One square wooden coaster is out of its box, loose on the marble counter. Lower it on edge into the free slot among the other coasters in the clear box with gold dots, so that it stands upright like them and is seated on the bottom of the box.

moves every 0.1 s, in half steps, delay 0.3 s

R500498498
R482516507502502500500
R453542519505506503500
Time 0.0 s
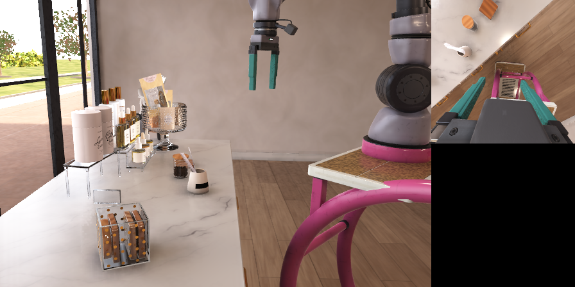C513 R535520510500600500573500569080e618407496

R427568530513514507500
R415578536520522510500
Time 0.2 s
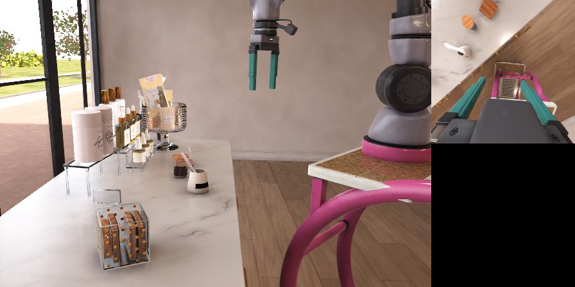C513 R535520510500600500573500569080e618407496

R409584537524526513500
R407584539526526515500
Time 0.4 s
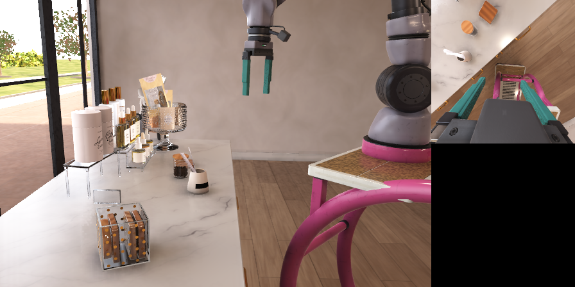C513 R527528514498600504576499565080e607409498

R409584539526528515500
R409584537526528515500
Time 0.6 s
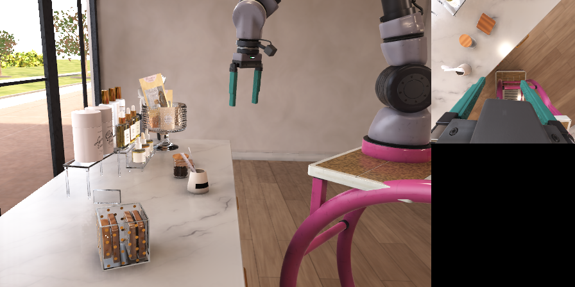C513 R520534517496599510580497560080e601410498

R409582537526528515500
R409582537526526515500
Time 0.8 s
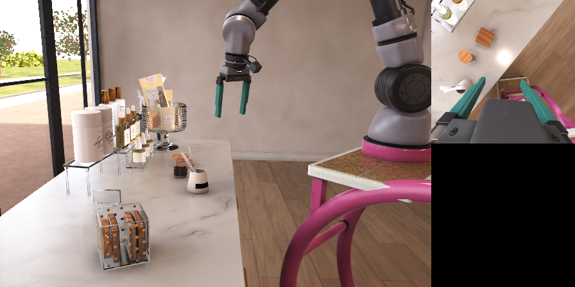C513 R509545522492597521587496550080e583416497

R411582539526526513500
R413580538524526513500
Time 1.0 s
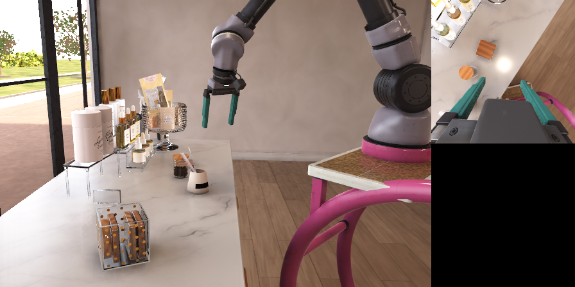C513 R499554526490595530591496540080e571423493

R422572533520520512500
R438560526513512509500
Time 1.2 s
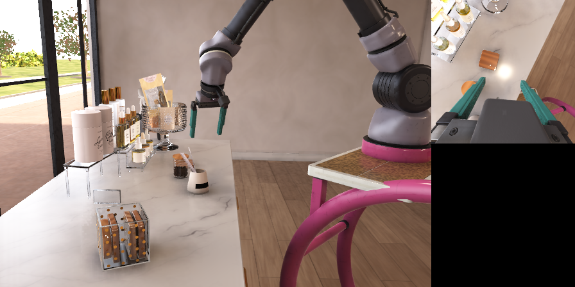C513 R490563529490591539595497532080e559432487

R460538519
R482514509
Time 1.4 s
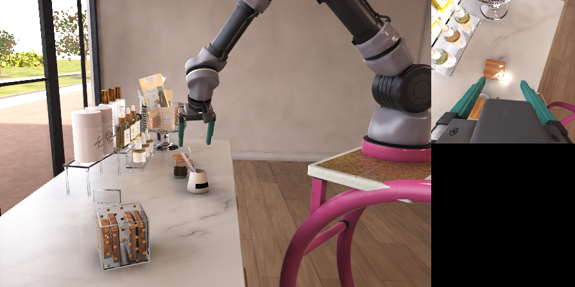C513 R483569532490589545597498525080e554437484

hold
hold
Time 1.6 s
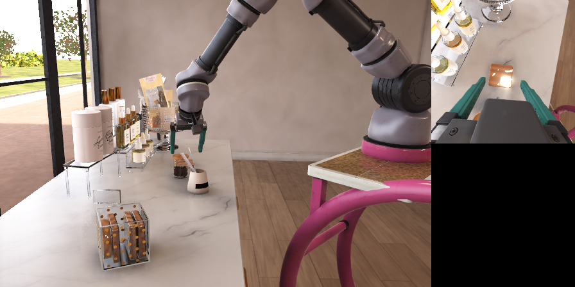C513 R477576535490587549598499522080e544448481

hold
hold
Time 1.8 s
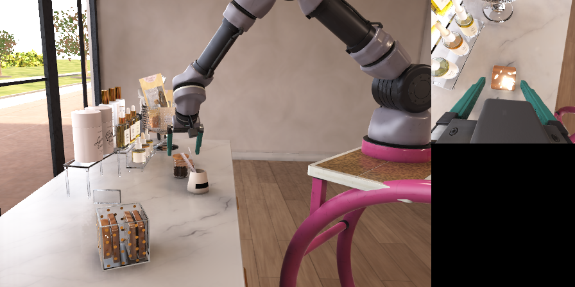C513 R476576535489587549598500522080e544449481

hold
R504496499
R504494499
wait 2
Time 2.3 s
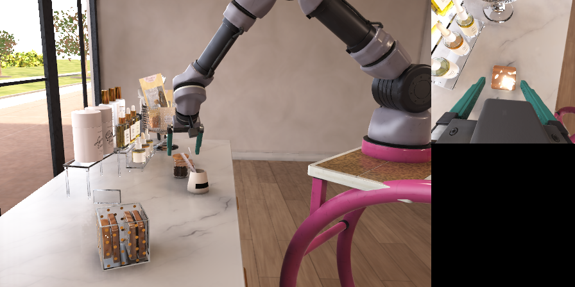C513 R476576535489587549598500522080e544449481

R502502500
R503524505
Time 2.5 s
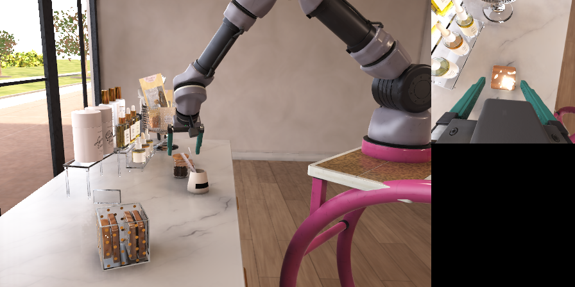C513 R476576535489587549598500522080e544448481

R504546509500502500500
R505552507
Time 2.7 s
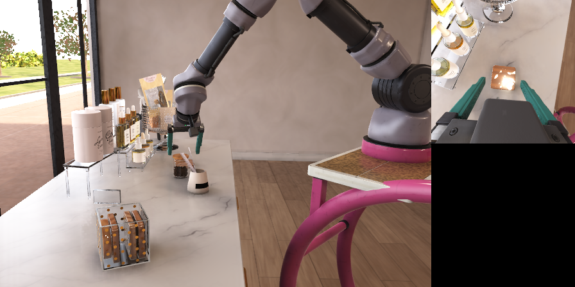C513 R476576535489587549598500522080e544448481

R502538502
R500520498
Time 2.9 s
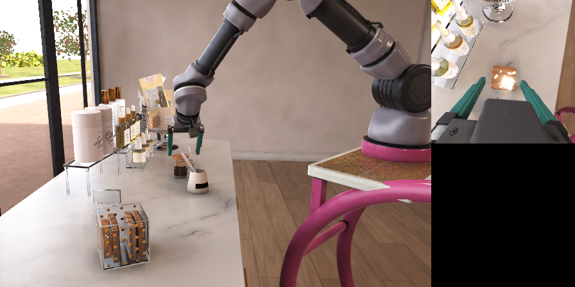C513 R477579536489587549598500522080e542452481

hold
hold
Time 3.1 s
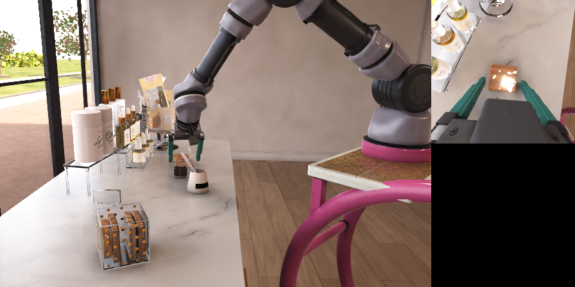C513 R477584537490587549598500521080e540455480

R502496500500500500460
R502496500500500500460
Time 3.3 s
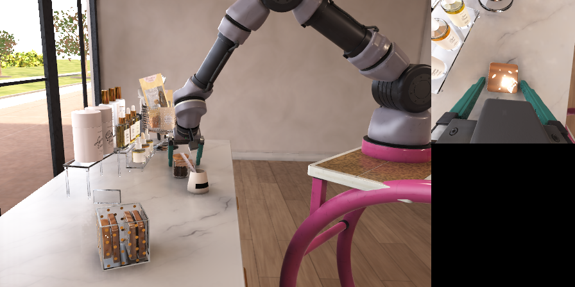C513 R477586537490587549598500521080e539456480

R502496500500500500460
R502498498
R502498498500500500460
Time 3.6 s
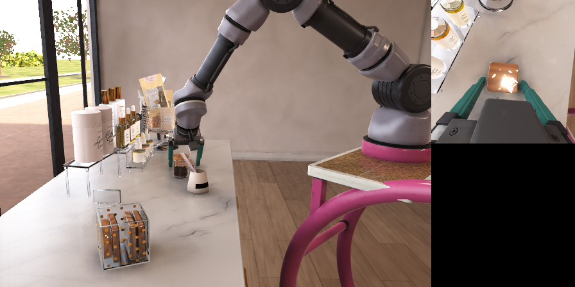C513 R477586537490587549598500521080e539456480

R502498498500500500490
R502498498500500500490
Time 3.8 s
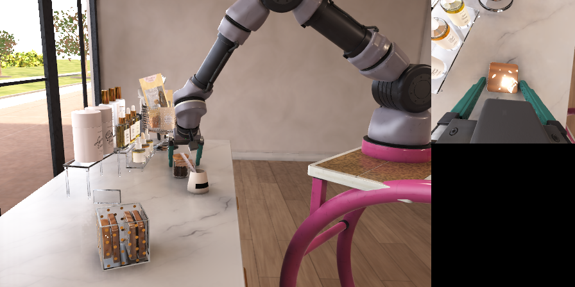C513 R477586537490587549598500521067e539456480

R502498500500500500490
hold
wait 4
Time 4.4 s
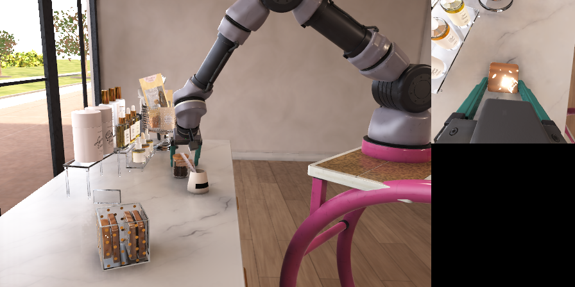C513 R477586537490587549598499521067e539456480

hold
R529480496495496497500
R561462490488492489500
R590448467477486481500
R599446442469482473500
R594442415463478470500
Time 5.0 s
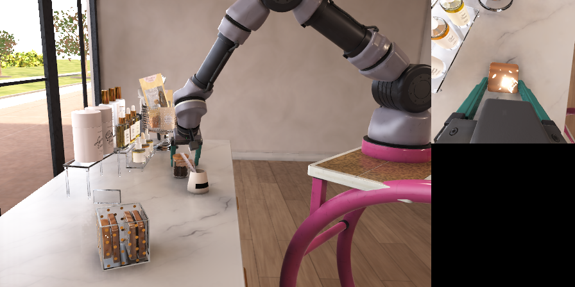C513 R480584536491588547597498523067e543450483

R582442396461478468500
R566446381460476466500
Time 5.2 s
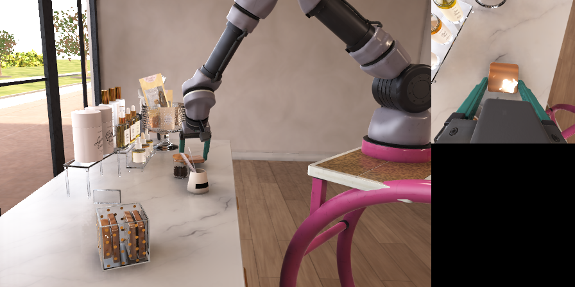C513 R487580534493591541596495526067e546445487

R554448372458476465500
R543454366458476465500
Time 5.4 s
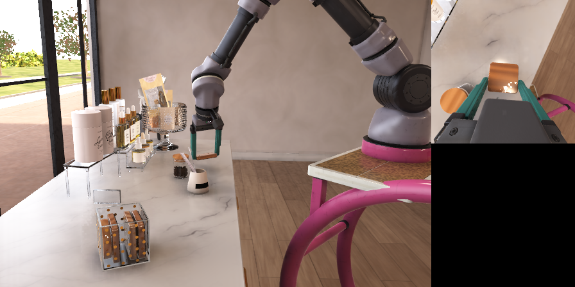C513 R497575526500595530593489535067e554437494

R533456362460476466500
R524462360460476466500
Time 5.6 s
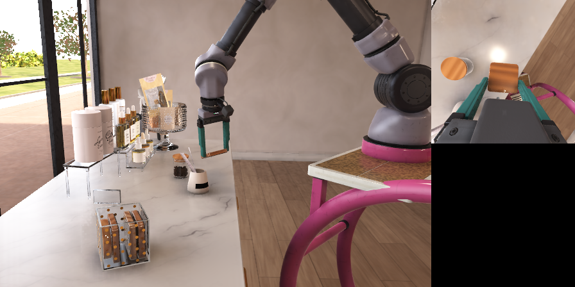C513 R504569514509598517588484544067e560432499

R514468358458476465500
R506476356458476465500
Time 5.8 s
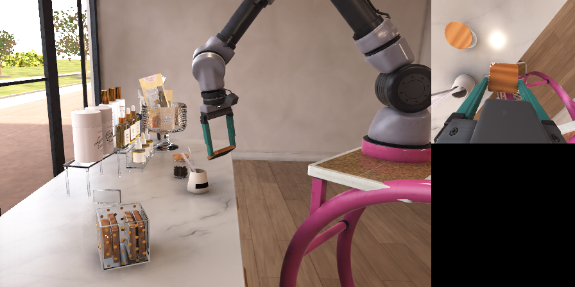C513 R509564498522597502580480556067e561431502

R496484356458476465500
R483494360458478465500
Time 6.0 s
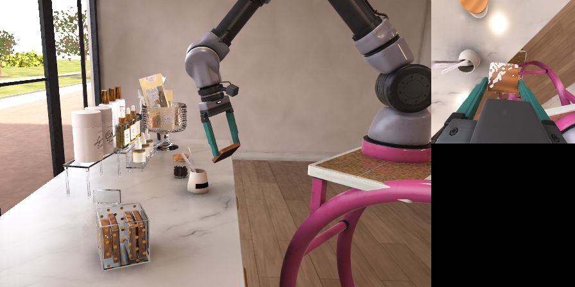C513 R511560484534594492573479566067e557434503

R473506368460478466500
R459522380461478468500
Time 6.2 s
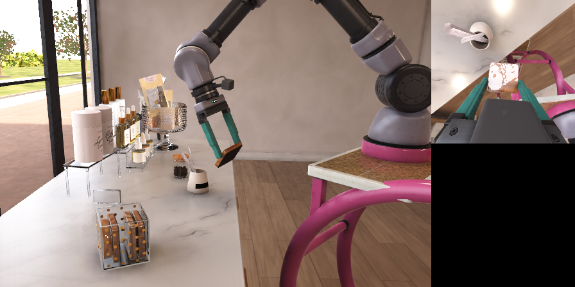C513 R511558470546587482564481574067e550441502

R446538389465480471500
R435554414468482475500
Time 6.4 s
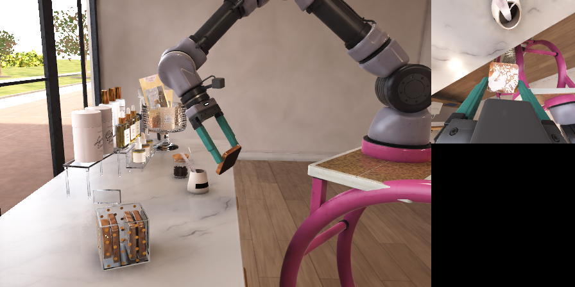C513 R509558456558577475556485582067e541452500

R433562438473486480500
R442560464482492486500
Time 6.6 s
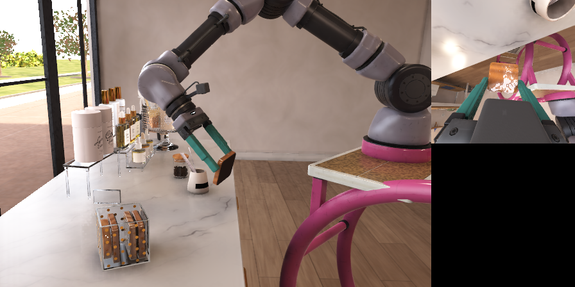C513 R504560444569567471547490588067e531468496

R457548481489496492500
R477534493495496497500
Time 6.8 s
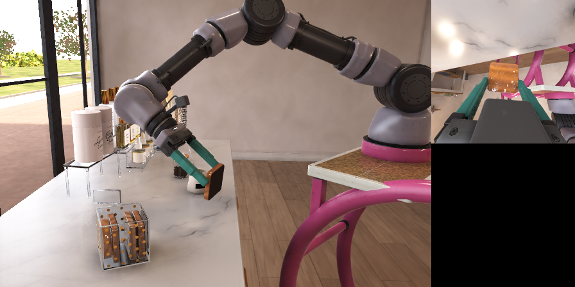C513 R499564437574559469542494591067e527477493

R490526498
R500512500500500500500
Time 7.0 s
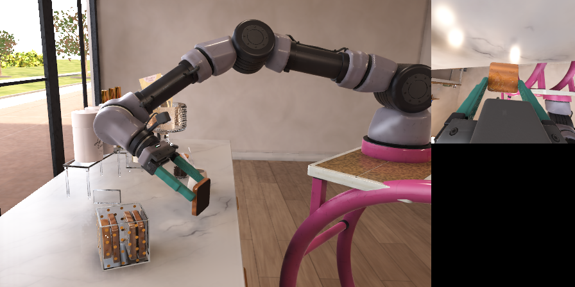C513 R492572432579552468538499592067e522500486

hold
hold
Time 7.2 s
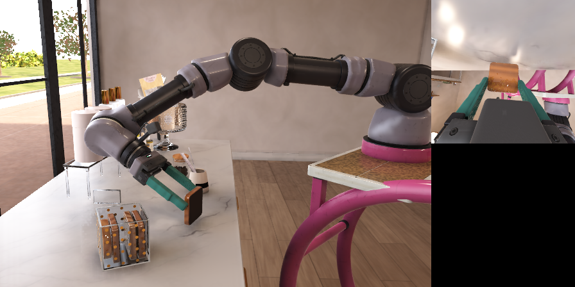C513 R490575432580550468537500593067e522504485

hold
R502502500500500500513
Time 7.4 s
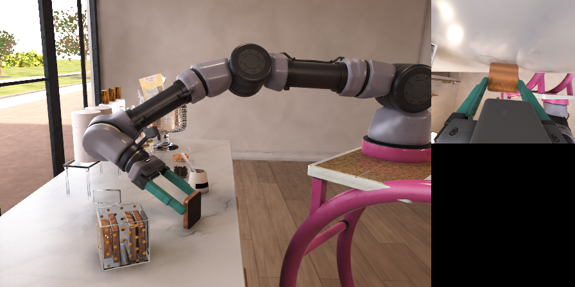C513 R489576432580550468537500593067e522506484

hold
hold
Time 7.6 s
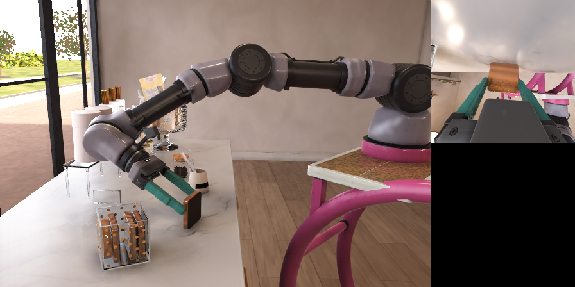C513 R489576432580550468537500593067e522506484

hold
R502496500
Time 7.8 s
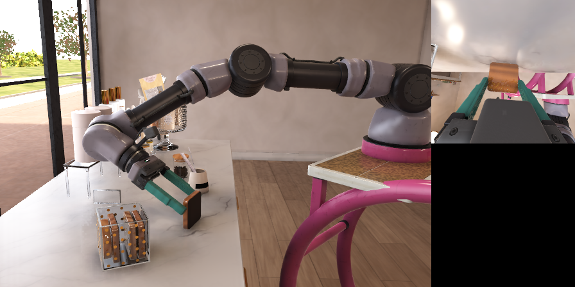C513 R489577432581549468537500593067e522507484

hold
R502488500499496504500
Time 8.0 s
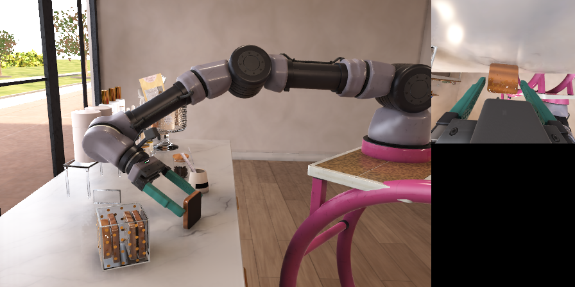C513 R489577432581550468537500593080e521507484

R502474500498490510500
R502468498492480519500
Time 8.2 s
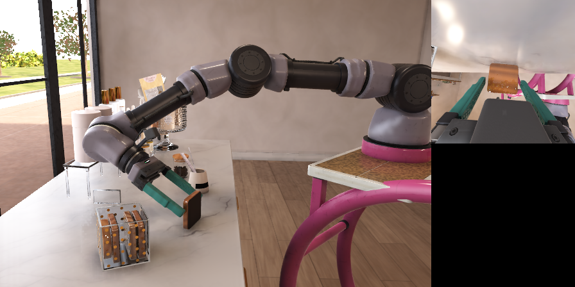C513 R489577432580550467537500593080e521507484

R502476498488470528500
R503484496485464536500
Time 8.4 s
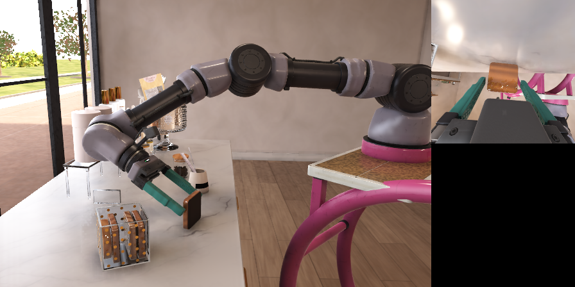C513 R489576432580551469536501593080e522506484

R503486496484460540500
R502488498484460540500
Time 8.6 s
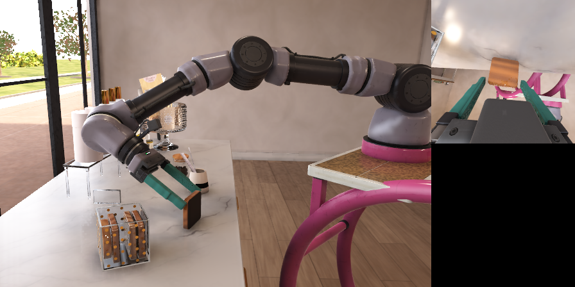C513 R489573432579556473528506596080e522502483

R502490498484460538500e516434513
R500490498484460538500
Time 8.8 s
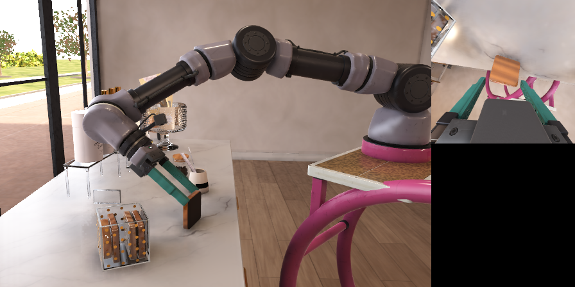C513 R489572431574564480514515598080e523495483

R500492500486460540500
R502490498484460540500
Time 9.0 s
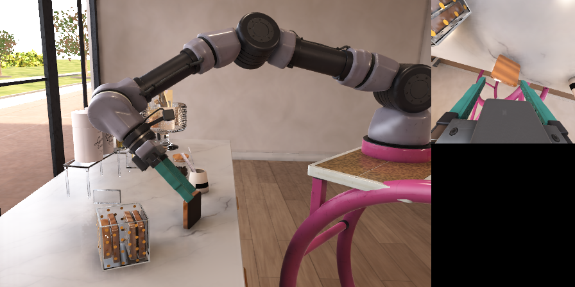C513 R489571431567573486497521598080e525488483

R502490498484460538500
R502492498484460538500
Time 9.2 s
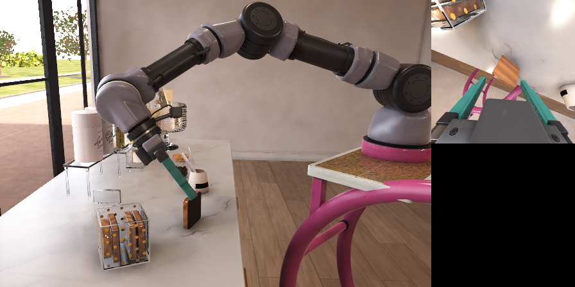C513 R489570431555583492476525594080e528478485

R503492496484460540500
R502492500484460540500
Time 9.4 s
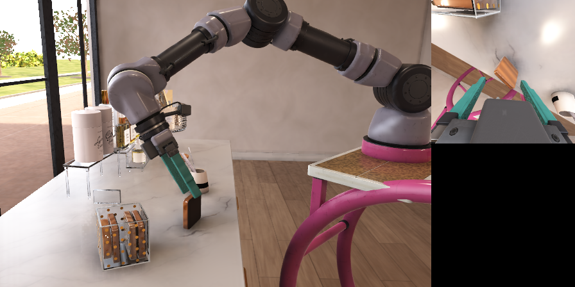C513 R489570431548588494463526589080e529474487

R500492498484460538500
R500494500484460538500e528456542
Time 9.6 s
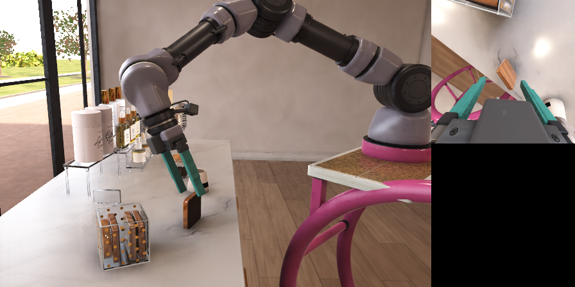C513 R489569431536593495447525581080e532468489

R500494500484462538500e528460544
R502494500484462540460e530462545
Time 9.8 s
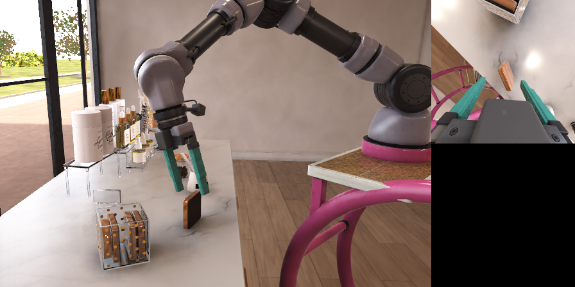C513 R489569431524597494433521571080e535462493

R502494498484460540460
R502494498488468530460
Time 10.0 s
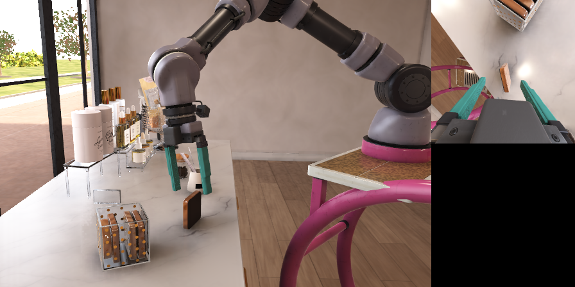C513 R489568431509599490419513557080e539455499

R503496496493484515500
R500498498497496504463
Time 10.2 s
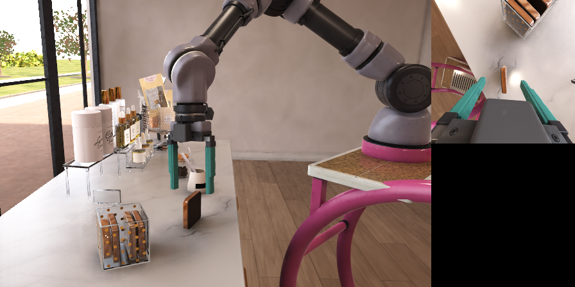C513 R489568431497599484410504544080e542451503

hold
hold
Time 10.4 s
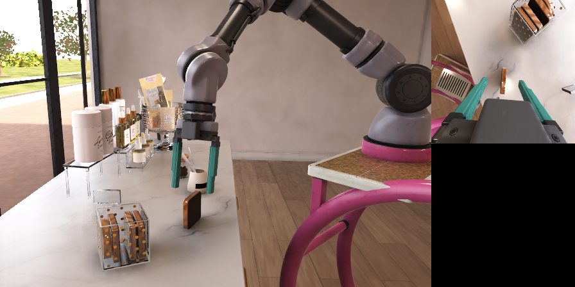C513 R489567430492598481407500538042e543450505

hold
hold
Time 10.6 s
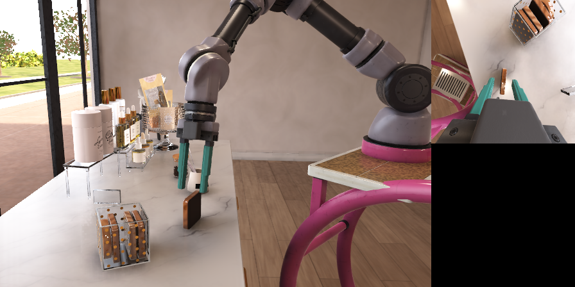C513 R489568430492598481407500538034e543450505

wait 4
R502508498
R502518500
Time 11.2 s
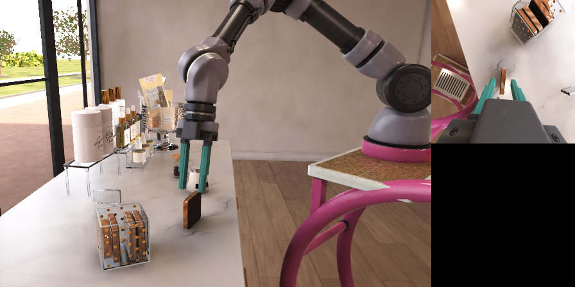C513 R489568430492598481407500538034e543450505

R502520500
R502514500
R502508498
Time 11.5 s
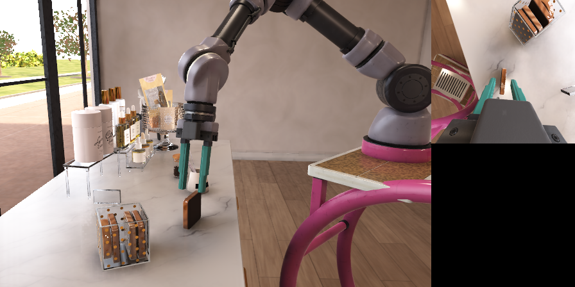C513 R489568430492598481407500538034e543450505

hold
hold
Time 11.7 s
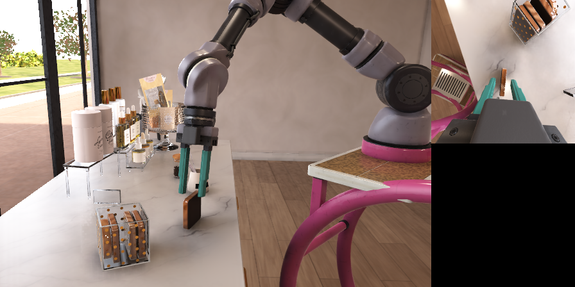C513 R489571430492598481407500538034e542452505

R502496500500500500466
hold
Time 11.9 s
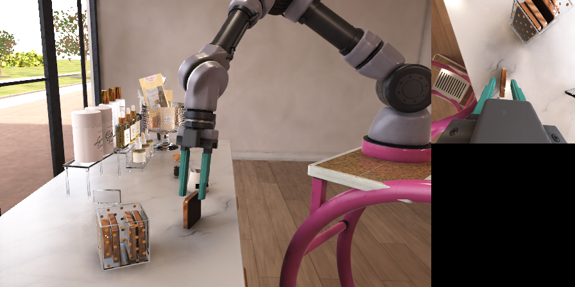C513 R489572430492598481407500538034e542452505

hold
hold
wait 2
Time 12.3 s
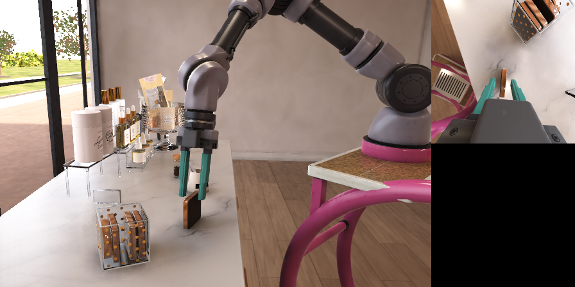C513 R489572430492598481407500538034e542452505

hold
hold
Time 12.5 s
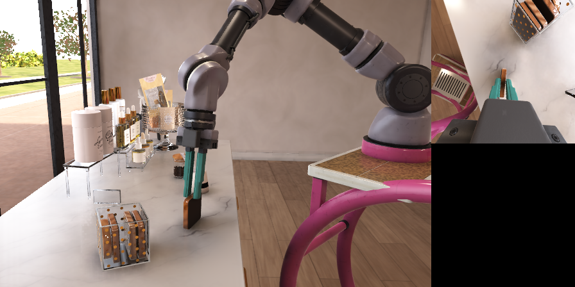C513 R489572430492598481407500538011e542452505

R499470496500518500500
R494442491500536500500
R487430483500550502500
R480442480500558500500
